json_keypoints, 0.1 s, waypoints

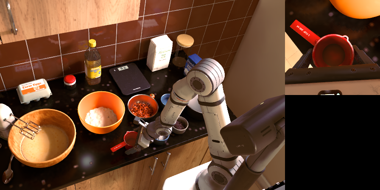R 404 234 33, 34 45 -82, 80 -60 0, 100. Camera -264 619 1229, 57 -35 -74, -42 -90 10
{"arm": {"points": [362.8, 179.4, 131.6, 356.0, 269.9, 32.8, 451.9, 197.7, 33.0]}}

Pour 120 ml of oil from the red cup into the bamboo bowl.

{"arm": {"points": [363.3, 180.1, 124.0, 356.4, 270.6, 25.2, 452.3, 198.5, 25.4]}}
